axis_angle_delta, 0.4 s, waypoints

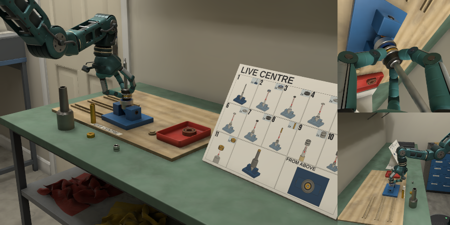R 625 50 126, 51 -14 -85, 82 -23 53, 29, tips 0 -23 149, 15 9 149, -24 14 153. Camera -484 -966 552, 76 56 -32, 59 -80 -1

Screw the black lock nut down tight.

position: 0.0 -0.5 0.0; rotation: -0.07 -0.61 -0.79 1.3; gripper: 3.2; thumb: 0.0 -0.1 0.0; index: 0.2 0.1 0.1; middle: -0.1 0.1 0.0
